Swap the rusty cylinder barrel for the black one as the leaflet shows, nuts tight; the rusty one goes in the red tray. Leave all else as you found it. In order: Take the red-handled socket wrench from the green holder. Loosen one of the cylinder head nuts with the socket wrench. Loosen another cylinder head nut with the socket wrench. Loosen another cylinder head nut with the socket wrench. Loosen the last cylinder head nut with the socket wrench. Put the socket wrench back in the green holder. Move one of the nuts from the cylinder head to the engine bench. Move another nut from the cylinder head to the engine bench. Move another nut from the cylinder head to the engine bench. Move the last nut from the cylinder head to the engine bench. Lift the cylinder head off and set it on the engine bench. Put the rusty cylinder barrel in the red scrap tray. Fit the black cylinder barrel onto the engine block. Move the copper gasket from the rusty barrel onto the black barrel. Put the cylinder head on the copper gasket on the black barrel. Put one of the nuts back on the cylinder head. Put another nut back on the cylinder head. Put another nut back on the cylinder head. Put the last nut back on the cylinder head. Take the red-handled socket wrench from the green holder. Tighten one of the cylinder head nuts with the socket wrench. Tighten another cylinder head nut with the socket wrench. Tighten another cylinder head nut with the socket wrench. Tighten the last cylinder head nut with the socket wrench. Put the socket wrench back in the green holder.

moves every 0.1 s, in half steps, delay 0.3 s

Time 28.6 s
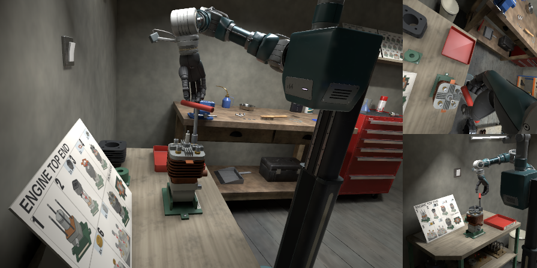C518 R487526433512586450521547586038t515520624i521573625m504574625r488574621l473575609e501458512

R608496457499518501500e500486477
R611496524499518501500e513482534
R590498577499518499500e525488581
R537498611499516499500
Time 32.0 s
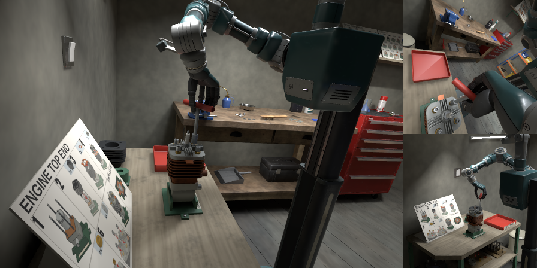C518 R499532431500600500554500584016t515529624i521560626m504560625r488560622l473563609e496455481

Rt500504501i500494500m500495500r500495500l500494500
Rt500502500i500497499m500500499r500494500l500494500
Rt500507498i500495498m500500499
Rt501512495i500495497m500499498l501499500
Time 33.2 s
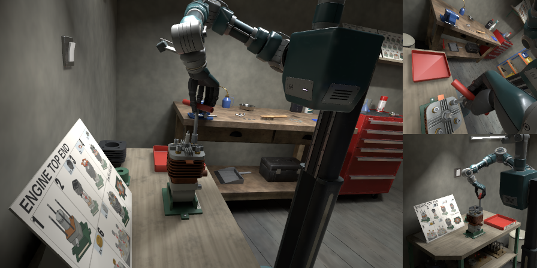C518 R499533431500600500554500584004t516533624i521553626m504552624r487548623l472552609e496455481

hold
hold
R503498500
hold
hold
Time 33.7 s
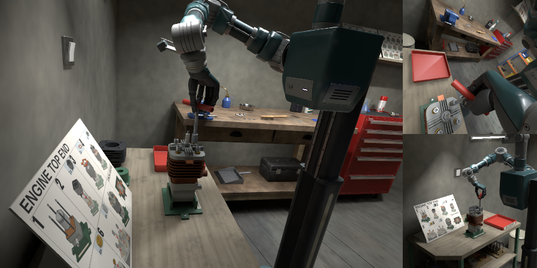C518 R499532431500600500554500584004t516533624i521553626m504552624r488548622l472552609e496454481

R503486497
R503472497
R503464494500498500500
R505462487500492500500
R503460469497482503500
R504456452497470506500
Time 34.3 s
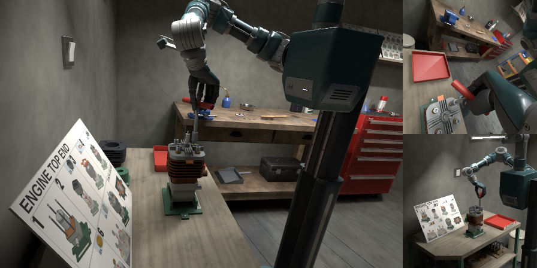C518 R498530431500600500554500584004t516533624i521553626m504552624r488548622l472552609e497453482

R500458439496460507500e512474449
R493464435494456508500m500499500l501500500e512480449
R474496447494464506500e504500460
R457530467496476504500
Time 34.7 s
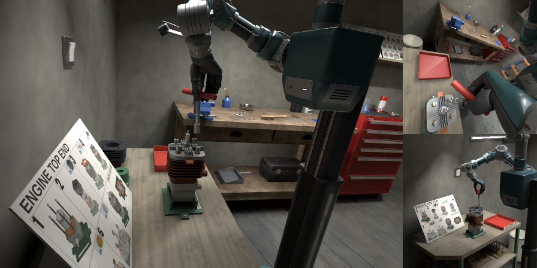C518 R499521424498600498540503592004t516533624i521553626m504552624r488548622l472551609e499448475

R454546483497486503500
R461544491499492501500
R477536494499496501500
R492526497
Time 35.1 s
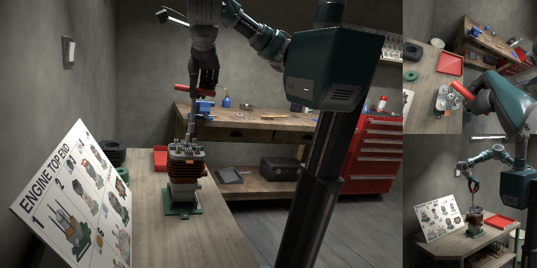C518 R492522414495600494518507598004t516533624i521553626m504552625r488548622l473552609e499450468

R500514497
hold
hold
R503498500
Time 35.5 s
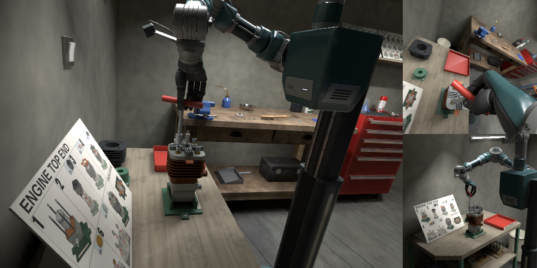C518 R487529414495600493515508599004t516533624i521553626m504552625r488548622l473552609e497454467

Rt499513496r500498499l500501500
hold
R504498499
R506496497
R509496497
hold
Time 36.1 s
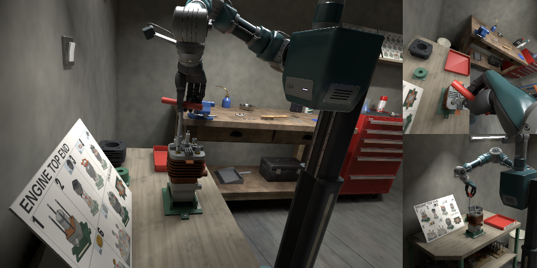C518 R487529414495600492515508599004t515533624i521553626m504552625r488547622l473553609e497454467

R504500499
R503502497
R503504497
R503504497
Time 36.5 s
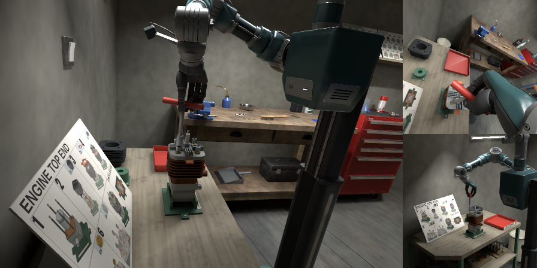C518 R488529413495600493515508599004t515534624i521553626m504552625r487547622l473553609e497454467

R503504500
R503504500
R503504500
hold
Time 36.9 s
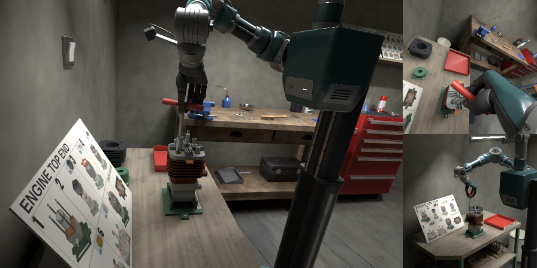C518 R488530413495600492515508599004t515534624i521553626m504552625r487547622l473553609e497455466

hold
R503498497
R503494497
R503490497
R501488499
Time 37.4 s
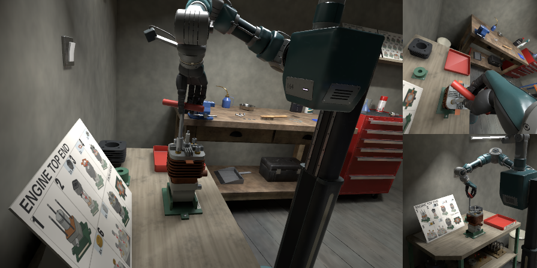C518 R488531413495600492515508599004t515534624i521552626m504552625r487547622l473553609e497455467

hold
R504496499
hold
hold
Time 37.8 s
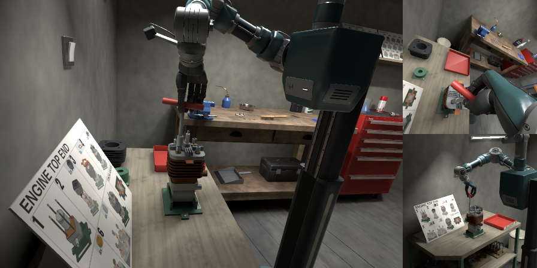C518 R488529413495600493515508599004t515534624i521552626m504552625r487547622l473553609e497454467

R500500497
R497500497t501512496m501497499
R497502497
hold
R504502499
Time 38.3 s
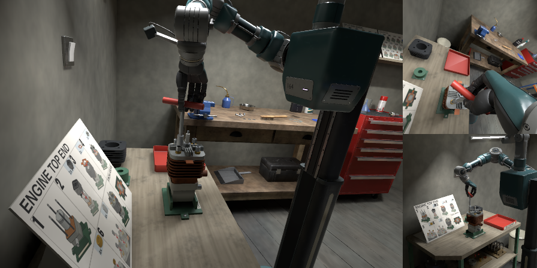C518 R487529413495600492515508599004t515534624i521552626m504552625r487547622l473553609e497454466

R504502499
R503504500
R501504499
R501504499
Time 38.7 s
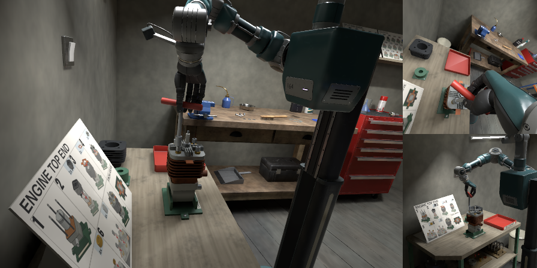C518 R487530413495600492515508599004t516534624i521552626m504552625r488547622l473553609e497455466

R503504497
R504504499
hold
hold
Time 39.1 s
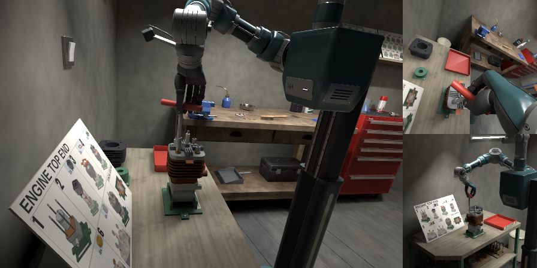C518 R487531413495600492515508599004t516534624i521552626m504552625r488547622l473553609e497455466

hold
R503498497
R503494497
R503492497
R503490500
R503492500
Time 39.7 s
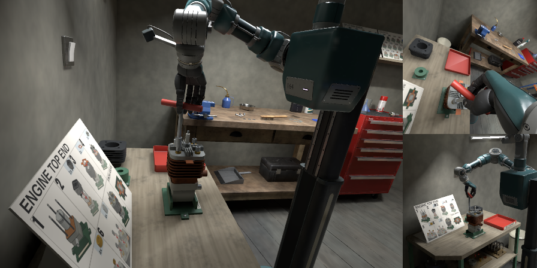C518 R487531413495600492515508599004t516534624i521552626m504552625r488547622l473553609e497455466

hold
hold
hold
R507498499
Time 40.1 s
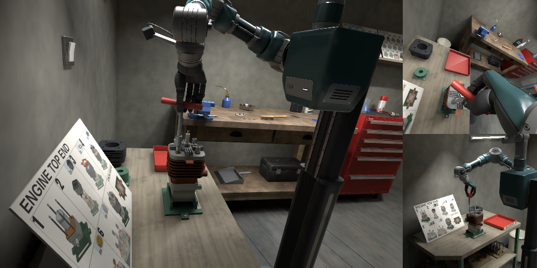C518 R487529413495600493515508599004t516534624i521552626m504552625r488547622l473553609e497454466

hold
R507498499
hold
R504502499
hold
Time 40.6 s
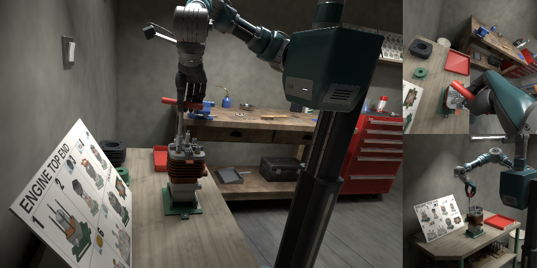C518 R487529413495600493515508599004t516534624i521552626m504552625r488547622l473553609e497454466

R503504500
R501504499
R503504497
R503504497
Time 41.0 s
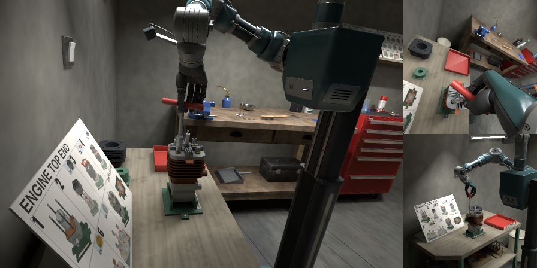C518 R488530413495600492515508599004t516534624i521552626m504552625r488547622l473553609e497455466

hold
hold
hold
R504504502499500501500t501521493i499489496m500494497l500499500
